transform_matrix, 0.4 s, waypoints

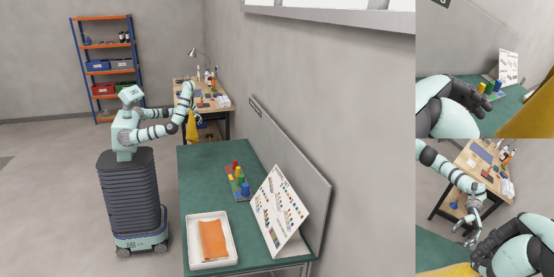R 510 -62 457, -9 3 -100, 31 95 0, 0, tips 14 38 102, 19 44 105, 3 45 105. L 546 100 261, -46 -83 -31, -88 48 0, 36, tips 13 -15 105, 18 -63 106, 3 -64 105. Base. Camera 452 -1915 1131, 8 89 -45, 99 -12 -4
right matrix: -0.945 0.313 -0.094 0.510 0.311 0.950 0.032 -0.062 0.100 0.001 -0.995 0.457; gripper: 0.000; thumb: 0.014 0.038 0.102; index: 0.019 0.044 0.105; middle: 0.003 0.045 0.105
left matrix: -0.151 -0.876 -0.459 0.546 -0.272 0.483 -0.832 0.100 0.950 -0.001 -0.311 0.261; gripper: 0.036; thumb: 0.013 -0.015 0.105; index: 0.018 -0.063 0.106; middle: 0.003 -0.064 0.105
base: 0.000 0.000 0.000

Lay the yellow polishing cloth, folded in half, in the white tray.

right matrix: -0.961 0.265 -0.076 0.503 0.264 0.964 0.026 -0.064 0.080 0.004 -0.997 0.461; thumb: 0.014 0.048 0.098; index: 0.017 0.035 0.101; middle: 0.004 0.040 0.102
left matrix: -0.138 -0.852 -0.506 0.543 -0.232 0.524 -0.819 0.095 0.963 0.004 -0.270 0.253; index: 0.018 -0.064 0.106
